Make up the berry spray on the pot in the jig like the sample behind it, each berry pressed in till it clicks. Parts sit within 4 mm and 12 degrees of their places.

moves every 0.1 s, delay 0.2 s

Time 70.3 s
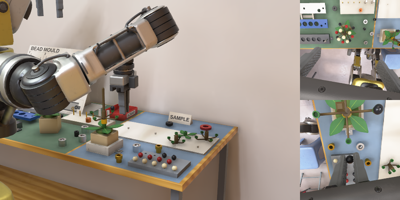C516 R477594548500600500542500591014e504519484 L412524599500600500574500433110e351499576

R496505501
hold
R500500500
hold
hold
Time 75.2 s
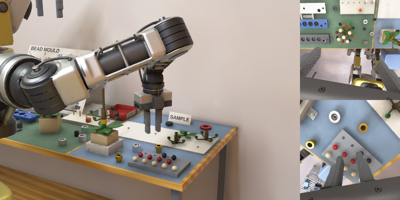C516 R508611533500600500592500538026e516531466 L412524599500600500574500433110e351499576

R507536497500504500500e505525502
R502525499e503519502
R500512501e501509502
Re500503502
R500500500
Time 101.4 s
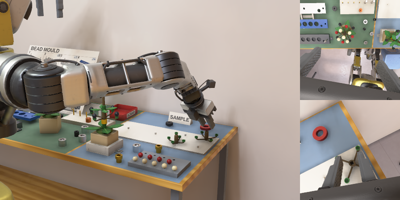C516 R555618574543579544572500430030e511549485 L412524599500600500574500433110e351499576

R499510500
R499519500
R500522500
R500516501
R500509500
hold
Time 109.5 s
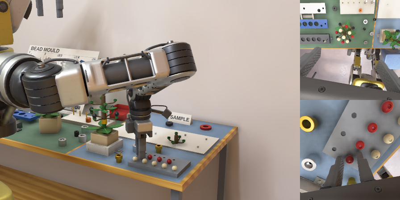C516 R495628531500600500528500404014e517541471 L412524599500600500574500433110e351499576

R499492500
R497478500
R489467498
R478464495
R468467492
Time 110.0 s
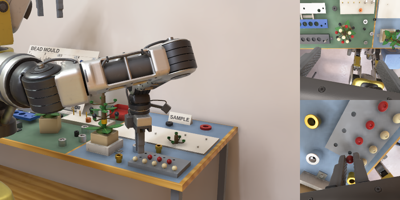C516 R491618530500600500528500404014e517537469 L412524599500600500574500433110e351499576

R461470491e492478505
R459472494
R460471498
R462470506
R466469515
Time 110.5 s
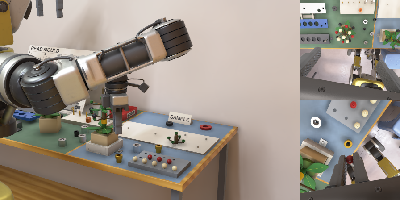C516 R471602528501600500528500404014e512526472 L412524599500600500574500433110e351499576

R471469524
R476470532
R481472536
R484473539
R486481534500500500493
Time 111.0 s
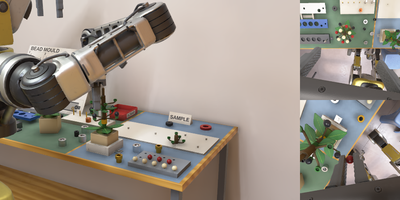C516 R458587541500600500528500404014e502518486 L412524599500600500574500433110e351499576

R490496525
R494505515
R498504507
hold
hold
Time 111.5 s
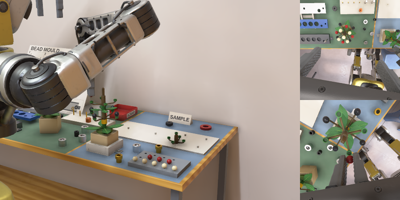C516 R453584553500600500528500404014e495518495 L412524599500600500574500433110e351499576

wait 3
R500502499
R500511499
R500518500
R500514500
R500505500
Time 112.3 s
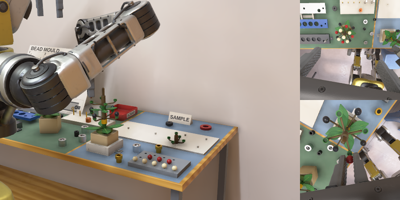C516 R453587553500600500528500404014e496520496 L412524599500600500574500433110e351499576

hold
hold
hold
R500507500
R500512500
R500516499
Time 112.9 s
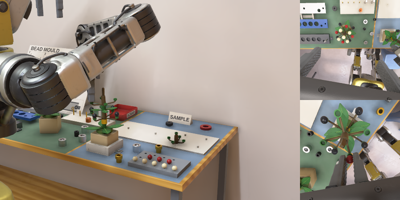C516 R453589553500600500528500404014e496521496 L412524599500600500574500433110e351499576

R500518499
R501517499
R501515499
R501508499
R501501499
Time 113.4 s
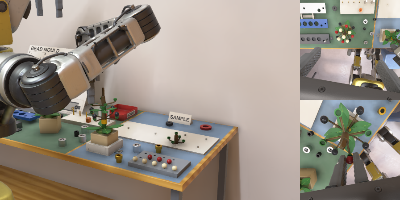C516 R453590553500600501528501404014e496521496 L412524598500600500574500433110e351499576

R501494499
R501489499e498492497
R501489500e498492497
Re499496499
R500499500
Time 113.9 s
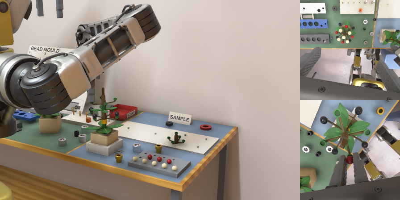C516 R453587553500600500528500404014e495519495 L412524599500600500574500433110e351499576

hold
hold
R500504500
R500507500500500500512
hold
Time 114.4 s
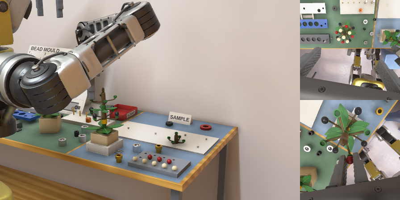C516 R453587553500600500528500404014e495519495 L412524599500600500574500433110e351499576

R500503500
hold
R500497500
R502483498
R505470494
R517480481
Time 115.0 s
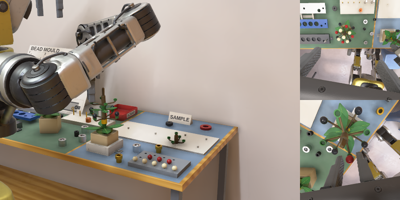C516 R454587553500600500528500404026e496519495 L412524599500600500574500433110e351499576

R530499468
R539511462
R541514463
R543516469
R547516476
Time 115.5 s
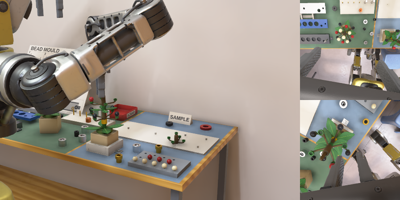C516 R467583539500600500528500404026e508519476 L413524599500600500574500433110e351499576

R550516483e515513467
R551518488
R546527493
R538537495
R525547497
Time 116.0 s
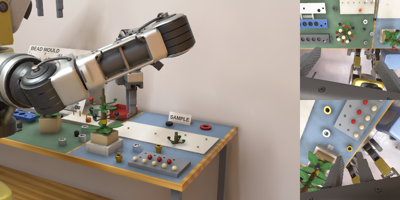C516 R493592528500600500528500404026e516528460 L412524599500600500574500433110e351499576

R513552499
R504553500
R501550500e502519510
R500540500
R500527500
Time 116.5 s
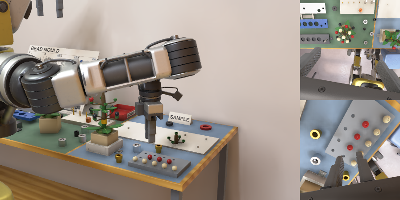C516 R502619527500600500528500404026e519540462 L412524599500600500574500433110e351499576

R499513500
hold
R500500500
hold
hold
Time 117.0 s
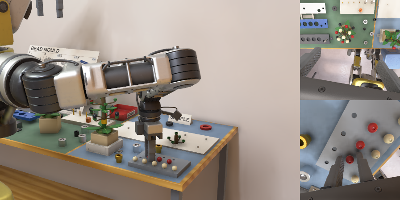C516 R502629527500600500528500404026e519543464 L412524599500600500574500433110e351499576

hold
R500500500500500500487
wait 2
R500500500500500500497
R499491501
R498477502
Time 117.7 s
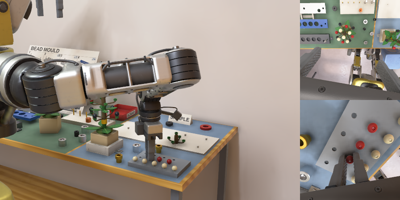C516 R502628527500600500528500404014e519543464 L412524599500600500574500433110e351499576

R494466507500502500500
R486461514500504500500
R480461521500505500500
R476464525500506500500e488479526
R475466527500506500500
